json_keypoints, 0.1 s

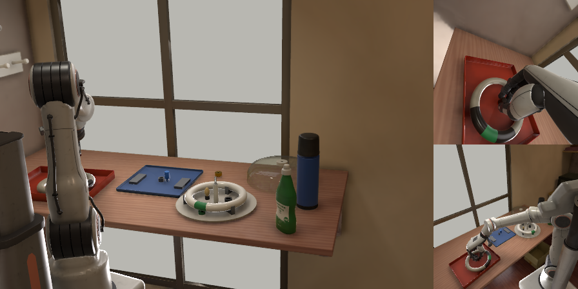R 426 370 816, -1 -2 -100, 42 91 -2, 6, tips 22 51 176, 35 81 179, 9 76 177, -14 61 79, -31 60 72. Base. Camera -749 -806 1433, 85 43 -31, 44 -90 -3
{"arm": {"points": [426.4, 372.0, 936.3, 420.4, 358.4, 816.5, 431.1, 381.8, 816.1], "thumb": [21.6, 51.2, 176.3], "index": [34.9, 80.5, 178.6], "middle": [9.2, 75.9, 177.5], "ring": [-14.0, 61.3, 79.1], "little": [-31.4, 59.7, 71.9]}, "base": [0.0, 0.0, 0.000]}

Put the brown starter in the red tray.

{"arm": {"points": [426.8, 371.6, 931.5, 422.0, 360.5, 811.7, 430.3, 378.7, 811.3], "thumb": [26.1, 64.4, 172.2], "index": [31.6, 67.7, 173.8], "middle": [9.3, 75.0, 176.9], "ring": [-14.2, 61.7, 78.8], "little": [-30.9, 59.6, 72.0]}, "base": [-0.1, 0.0, 0.000]}
